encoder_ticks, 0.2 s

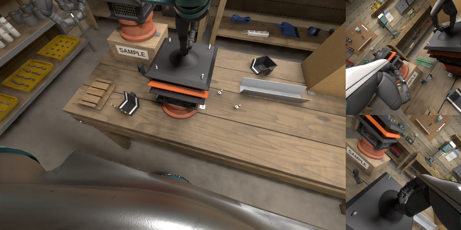R joints 129 0 -100 93 78 -82 96, 507 76 277, 2 0 -100, 100 -3 2, 17, tips 15 29 125, 25 62 126, 7 60 125. L joints 49 69 2 119 81 -92 15, 470 372 314, 9 -3 -100, -95 29 -9, 2, tips 18 -34 106, 19 -58 107, 6 -44 64. Torso joints 219. Base. Camera 168 18 513, 45 13 -88, 27 -96 0
3512,2045,913,3104,2938,1113,3141,17,15,29,125,25,62,126,7,60,125,2600,2837,2070,3405,2968,996,2219,2,18,-34,106,19,-58,107,6,-44,64,219,0,0,2048

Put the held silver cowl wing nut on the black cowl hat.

3527,2045,912,3097,2955,1117,3132,19,15,28,125,24,63,126,7,62,125,2686,2787,1982,3326,2985,997,2095,0,19,-35,105,19,-55,106,6,-44,64,219,0,0,2048
